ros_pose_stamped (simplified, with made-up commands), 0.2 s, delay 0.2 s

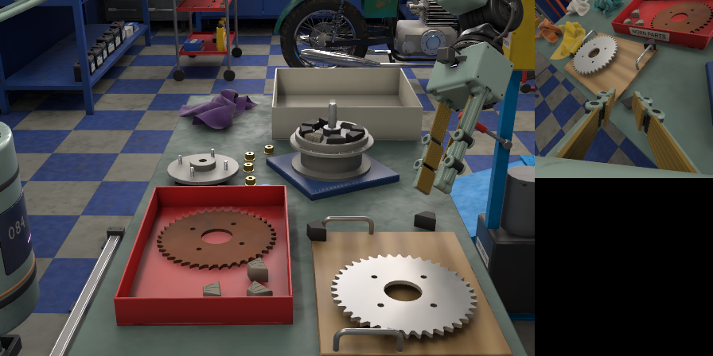R 877 5 84, -35 -62 -70, -52 75 -40, 38. Camera 635 -1069 561, -4 91 -41, 100 4 -1
pose: {position: {x: 0.8770, y: 0.0050, z: 0.0838}, orientation: {x: 0.208, y: -0.898, z: 0.284, w: 0.263}}
gripper: {position: 0.0378}

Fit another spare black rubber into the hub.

pose: {position: {x: 0.8699, y: -0.0076, z: 0.0951}, orientation: {x: -0.022, y: -0.982, z: 0.164, w: 0.094}}
